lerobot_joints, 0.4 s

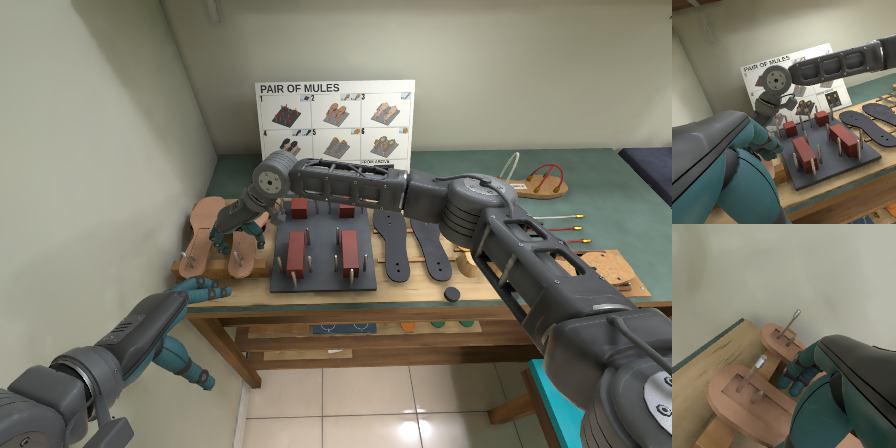R joints 69 44 -73 77 90 -53 -24, 654 -205 946, 1 2 -100, 64 77 2, 64, tips 15 7 125, 24 86 126, 7 86 125, -10 40 66. L joints 36 7 -28 120 50 -93 19, 437 -51 1107, -14 -39 -91, -70 69 -18, 96, tips 15 12 123, 21 -106 124, 4 -106 125, -13 -107 122. Torso joints 362. Head -46 50. Camera 213 -56 1522, 44 -46 -77, -72 -69 0
{"right_j1.pos": 69.2, "right_j2.pos": 44.2, "right_j3.pos": -72.9, "right_j4.pos": 77.0, "right_j5.pos": 90.3, "right_j6.pos": -53.4, "right_j7.pos": -24.4, "right_grip.pos": 66, "right_thumb_x.pos": 15.1, "right_thumb_y.pos": 7.2, "right_thumb_z.pos": 124.5, "right_index_x.pos": 23.8, "right_index_y.pos": 86.0, "right_index_z.pos": 125.5, "right_middle_x.pos": 6.6, "right_middle_y.pos": 85.5, "right_middle_z.pos": 125.3, "right_ring_x.pos": -9.9, "right_ring_y.pos": 40.2, "right_ring_z.pos": 66.1, "left_j1.pos": 35.9, "left_j2.pos": 7.1, "left_j3.pos": -28.2, "left_j4.pos": 120.2, "left_j5.pos": 49.9, "left_j6.pos": -93.0, "left_j7.pos": 19.5, "left_grip.pos": 100, "left_thumb_x.pos": 15.0, "left_thumb_y.pos": 12.0, "left_thumb_z.pos": 123.1, "left_index_x.pos": 21.1, "left_index_y.pos": -105.7, "left_index_z.pos": 124.2, "left_middle_x.pos": 4.0, "left_middle_y.pos": -106.2, "left_middle_z.pos": 125.3, "left_ring_x.pos": -12.5, "left_ring_y.pos": -106.9, "left_ring_z.pos": 121.5, "t1.pos": 362.4, "pan.pos": -46.4, "tilt.pos": 50.3}

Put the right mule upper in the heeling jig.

{"right_j1.pos": 69.2, "right_j2.pos": 44.2, "right_j3.pos": -72.9, "right_j4.pos": 77.0, "right_j5.pos": 90.3, "right_j6.pos": -53.4, "right_j7.pos": -24.4, "right_grip.pos": 53, "right_thumb_x.pos": 15.1, "right_thumb_y.pos": 13.2, "right_thumb_z.pos": 124.5, "right_index_x.pos": 23.8, "right_index_y.pos": 78.0, "right_index_z.pos": 125.5, "right_middle_x.pos": 6.4, "right_middle_y.pos": 77.9, "right_middle_z.pos": 125.3, "right_ring_x.pos": -9.9, "right_ring_y.pos": 41.0, "right_ring_z.pos": 66.2, "left_j1.pos": 35.9, "left_j2.pos": 7.1, "left_j3.pos": -28.2, "left_j4.pos": 120.2, "left_j5.pos": 49.9, "left_j6.pos": -93.0, "left_j7.pos": 19.5, "left_grip.pos": 100, "left_thumb_x.pos": 15.0, "left_thumb_y.pos": 12.0, "left_thumb_z.pos": 123.1, "left_index_x.pos": 21.1, "left_index_y.pos": -105.7, "left_index_z.pos": 124.2, "left_middle_x.pos": 4.0, "left_middle_y.pos": -106.2, "left_middle_z.pos": 125.3, "left_ring_x.pos": -12.6, "left_ring_y.pos": -106.9, "left_ring_z.pos": 121.5, "t1.pos": 362.4, "pan.pos": -46.3, "tilt.pos": 50.3}
